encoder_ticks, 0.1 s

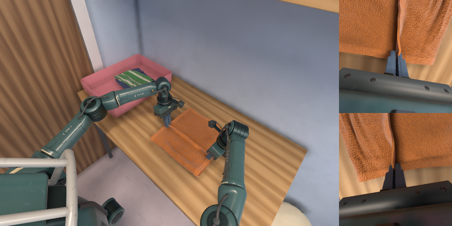R joints 108 16 -110 45 -51 91 -62, 594 -121 790, -10 26 -96, 99 0 -11, 3. L joints 103 18 -96 47 -64 95 -59, 592 130 790, -10 -25 -96, -99 0 10, 3. Torso joints 105. Base. Camera 175 -269 1475, 51 47 -72, 69 -72 2
3282,2225,796,2563,1467,3081,1345,3,3223,2256,960,2582,1317,3133,1378,3,105,0,0,2048

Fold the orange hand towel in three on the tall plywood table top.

3282,2224,797,2562,1467,3082,1345,18,3222,2254,960,2578,1317,3134,1376,0,105,0,0,2048
